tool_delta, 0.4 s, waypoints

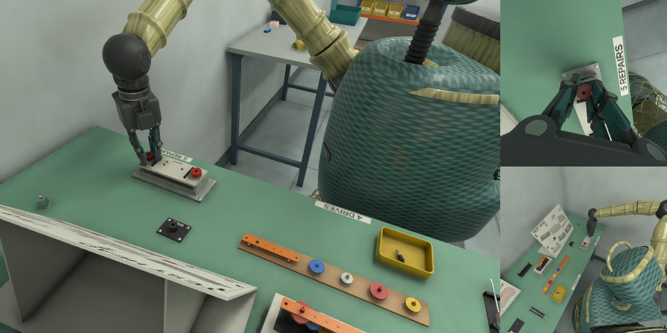R -226 444 566, 0 100 0, 84 0 55, 22. Camera 1329, 4 64 76, 100 -6 0

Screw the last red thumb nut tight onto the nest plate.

R500499500500500506514
